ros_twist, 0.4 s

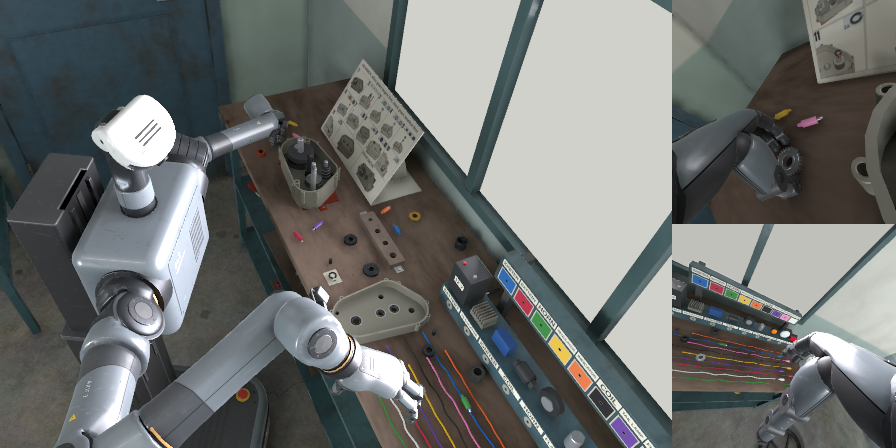R 517 -299 450, 0 0 -100, 100 0 0, 96, tips 17 -13 122, 29 106 123, 6 107 125, -18 107 121. L 168 816 18, 0 1 -100, -19 -98 -1, 49, tips 17 -13 124, 26 -79 125, 6 -79 125, -13 -40 66. Base. Camera 451 -707 1303, -2 66 -75, 99 9 5

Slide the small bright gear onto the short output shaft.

right_twist: {linear: {x: 0.000, y: 0.000, z: 0.000}, angular: {x: 0.00, y: 0.00, z: 0.00}}
right_gripper: {position: 0.096}
right_thumb: {thumb_x: 0.000, thumb_y: 0.000, thumb_z: 0.000}
right_index: {index_x: 0.000, index_y: 0.000, index_z: 0.000}
right_middle: {middle_x: 0.000, middle_y: 0.000, middle_z: 0.000}
right_ring: {ring_x: 0.000, ring_y: 0.000, ring_z: 0.000}
left_twist: {linear: {x: -0.001, y: 0.001, z: -0.007}, angular: {x: 0.00, y: 0.00, z: 0.00}}
left_gripper: {position: 0.046}
left_thumb: {thumb_x: -0.001, thumb_y: -0.006, thumb_z: 0.000}
left_index: {index_x: 0.001, index_y: 0.008, index_z: 0.000}
left_middle: {middle_x: 0.000, middle_y: 0.007, middle_z: 0.000}
left_ring: {ring_x: 0.000, ring_y: 0.000, ring_z: 0.000}
cmd_vel: {linear: {x: 0.000, y: 0.000}, angular: {z: 0.000}}
